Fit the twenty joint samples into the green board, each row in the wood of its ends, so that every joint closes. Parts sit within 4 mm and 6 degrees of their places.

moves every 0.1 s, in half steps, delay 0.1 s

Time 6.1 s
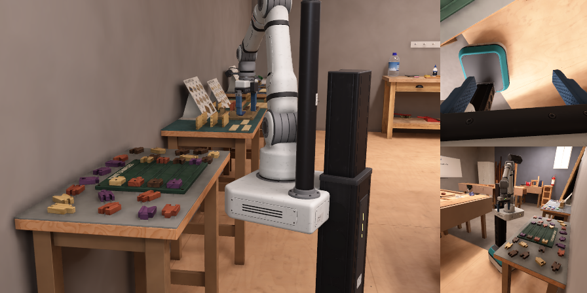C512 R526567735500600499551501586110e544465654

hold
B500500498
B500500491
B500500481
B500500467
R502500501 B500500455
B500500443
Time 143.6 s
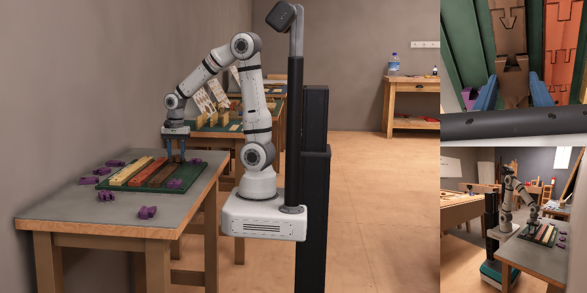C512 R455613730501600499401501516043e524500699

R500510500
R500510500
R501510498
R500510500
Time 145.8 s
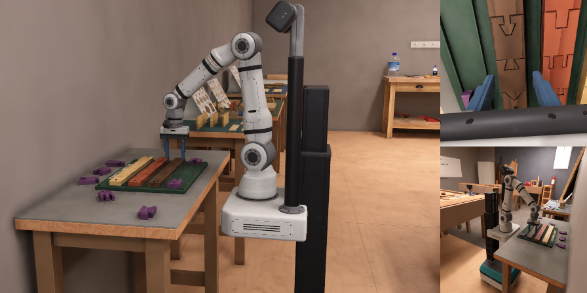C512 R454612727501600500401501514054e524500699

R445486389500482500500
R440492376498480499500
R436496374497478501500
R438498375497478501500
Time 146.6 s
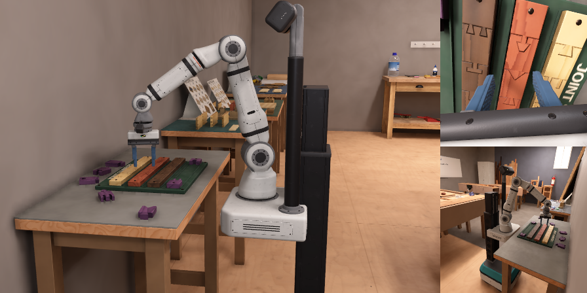C512 R430609678501600500401501485054e510502691

R437502372497478501500
R436504374497480501500
R437508376499480502500
R444512388499480502500
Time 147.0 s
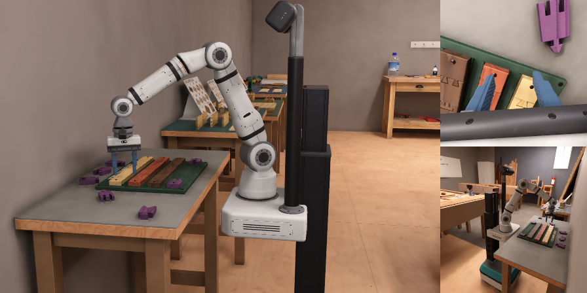C512 R417609653501600501404501471054e497508681

R453512406497484501500
R465512432497488501500
R475512453500492500500
R487508475500496500500
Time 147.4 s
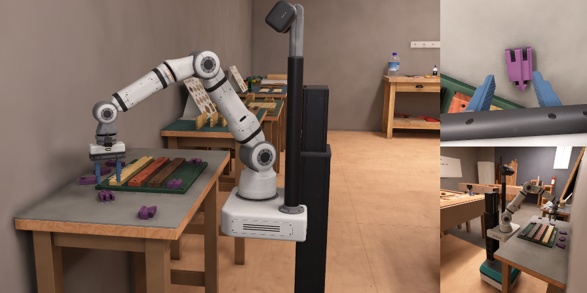C512 R408612635501600500408501461054e486515671

hold
hold
hold
R499522502
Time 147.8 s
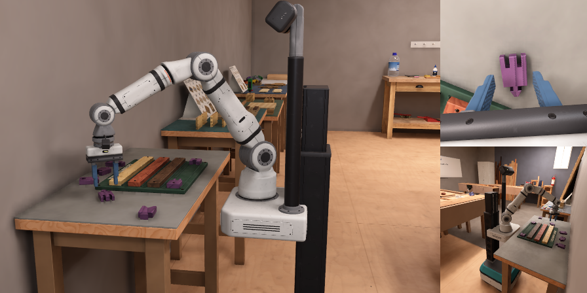C512 R407612633501600501408501460054e484517670

R499544502
R500552500
R500540500500500500480
R500522500
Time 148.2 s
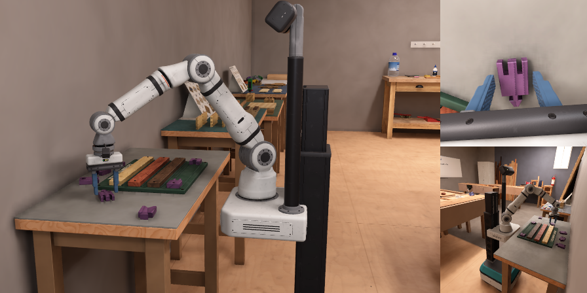C512 R407620633501600501408501460054e482518669

R500510500
hold
hold
hold
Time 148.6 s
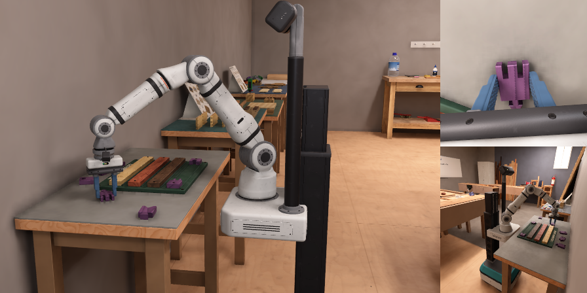C512 R407622633501600501408501460043e481519668

hold
R502472501
R505444503
R525434516499506502500
R550446532500516500500
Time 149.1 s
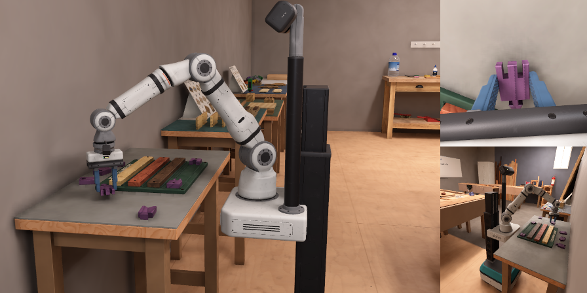C512 R408615633501600500408501460043e483518669

R584462554500526500500
R608474569500532500500
R619486577501534498500
R622494576501534498500
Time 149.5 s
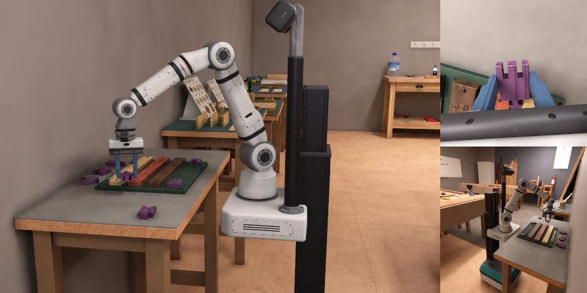C512 R426608645500600500402500478043e498507677

R621504575501534498500
R619508577501534498500
R606512568501532498500
R590516556501528498500
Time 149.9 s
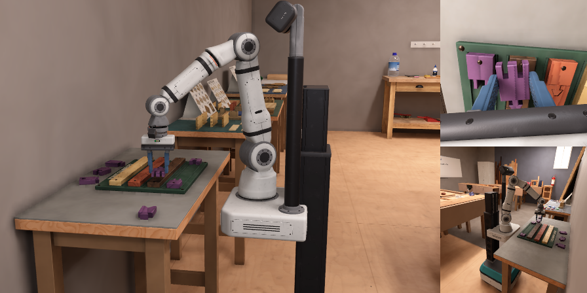C512 R450609661500600500400500502043e520500688

R566516542501520498500
R545516529501512498500
R522510514501506498500
hold
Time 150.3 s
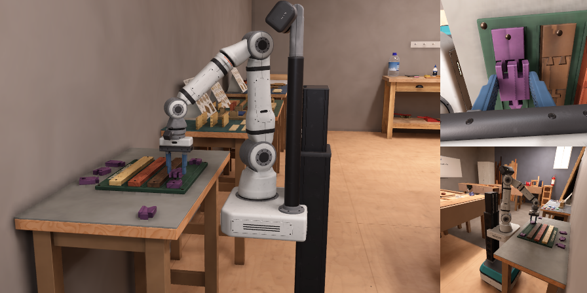C512 R463612668501600500401501515043e533499693

hold
R500500500
hold
R500502500
R500504500499500502500
R500508500
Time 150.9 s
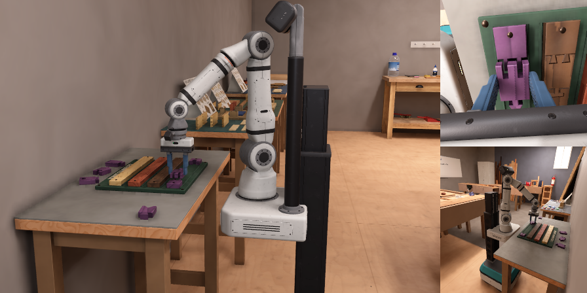C512 R463612669501600501401501515043e534499694

R500508500
R500510500
R500510500
R500510500
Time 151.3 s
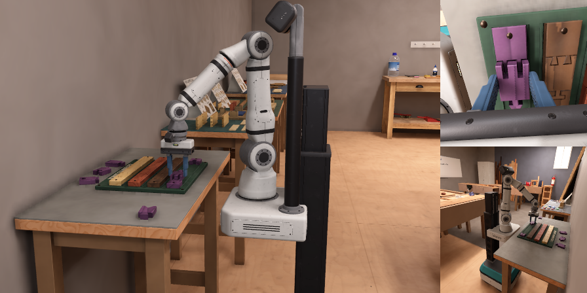C512 R463614668500600500401500515043e533499693

R500510500
R500510500
R500510500
R500510500
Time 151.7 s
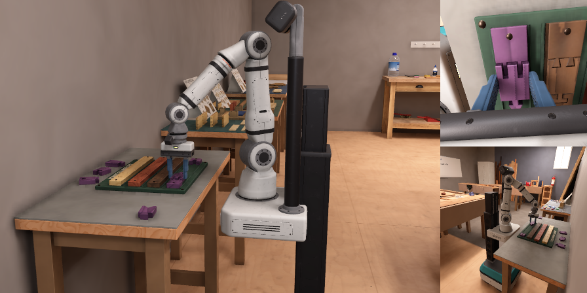C512 R463617669500600500401500515043e531499693

R500510500
hold
hold
R500500500500500500511
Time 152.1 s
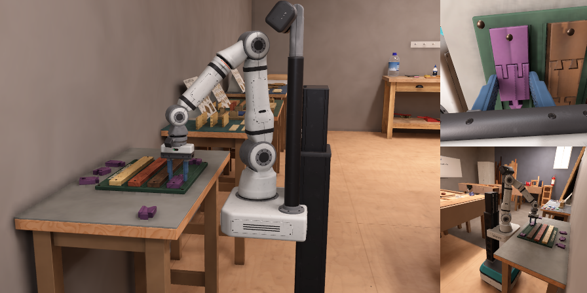C512 R463618669501600500401501516043e530499692

hold
hold
hold
hold
hold
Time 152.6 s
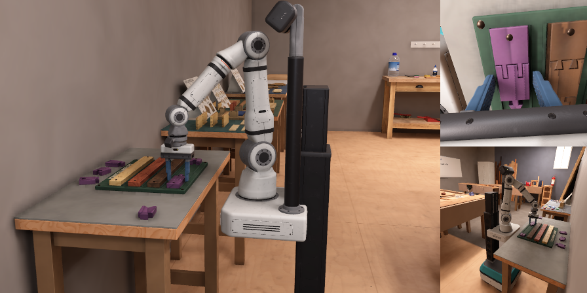C512 R463618669501600500401501516054e530499692

R500480500
R496462500500502500500
R475458503500510500500
R447468509500522500500
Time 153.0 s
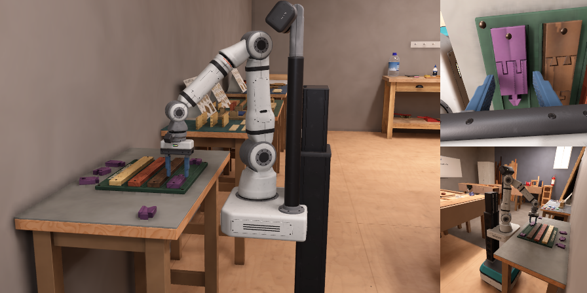C512 R462613668500600500401500517054e532499693

R411478512500536500500
R388484516500544500500
R373492516500550500500
R369496518500552500500
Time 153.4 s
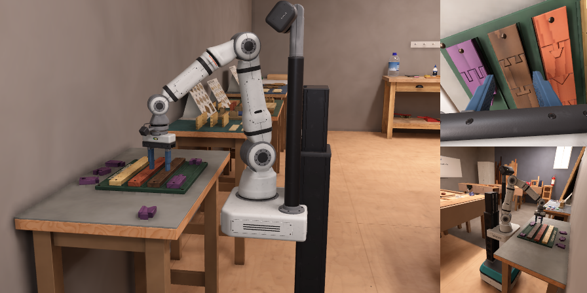C512 R443609671501600500409501542054e522500691

R372498518500552500500
R372500518500552500500
R372502518502550501500
R370502517501550503500
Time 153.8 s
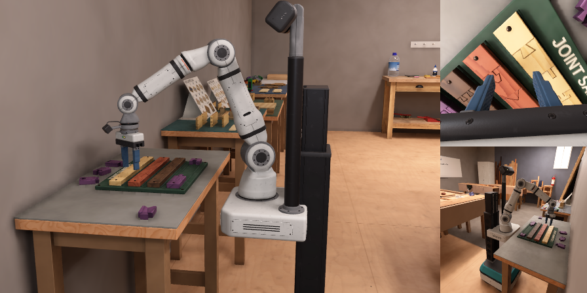C512 R417609675502600500431501572054e500506688

R370504517501552503500
R375506517499552502500
R388510516500546500500
R406512513500538500500
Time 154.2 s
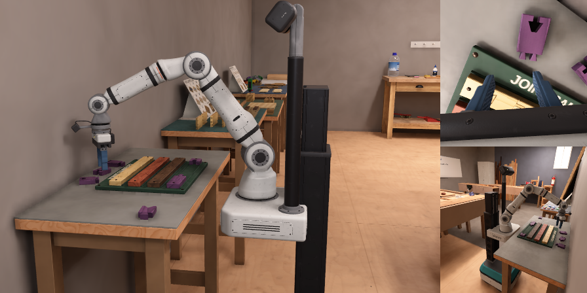C512 R391610678501600500461501592054e479516688

R431512508501526503500
R453510506501518503500
R477506502
R492502502500504500500
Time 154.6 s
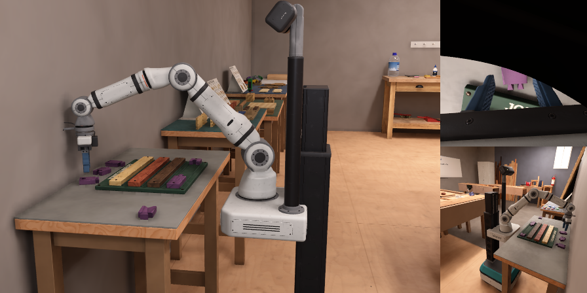C512 R377612680501600500478500598054e467526688

hold
hold
R501522498
R499544497
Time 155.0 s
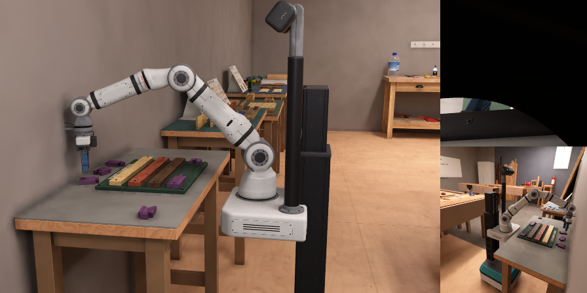C512 R377612680501600500479500598054e465527688

R499552497
R500540500500500500480
R502522501
R500510500
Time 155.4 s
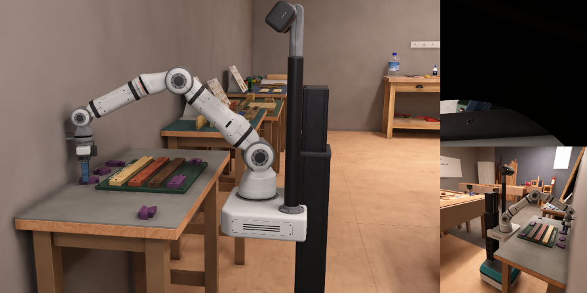C512 R377622680501600500479500598049e463530688

hold
hold
R500502500
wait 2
R500472500
R504444500
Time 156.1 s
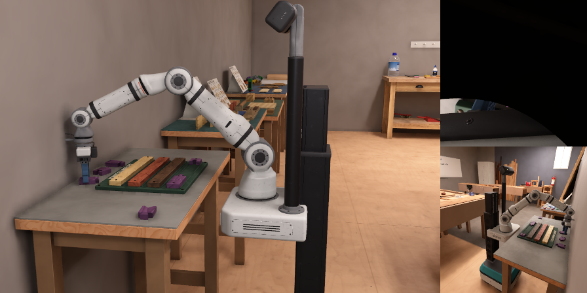C512 R377622680501600500479500598043e463530688

R528432501499490502500
R557446501500478500500
R592462502500464500500
R617474504500454500500
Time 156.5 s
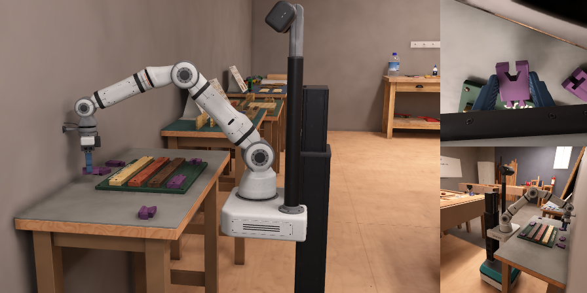C512 R382611680501600500472501596043e470523688

R633484504500450500500
R634492505501450498500
R633498504501448498500
R631498503501448498500
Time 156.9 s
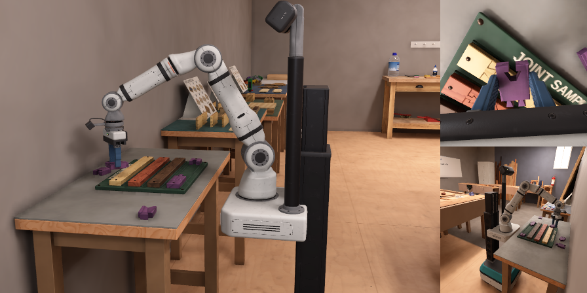C512 R408608681500600500442500581043e492509690

R634498503501448498500
R634500503501448498500
R633504504501450498500
R628508504499450497500
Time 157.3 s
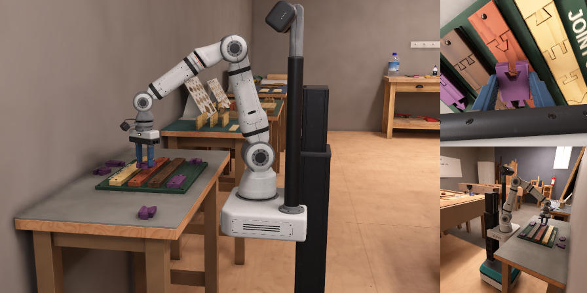C512 R435608682500600500416500554043e515501692

R615514502499454497500
R598516503501462498500
R572516503501472498500
R548514502500480500500
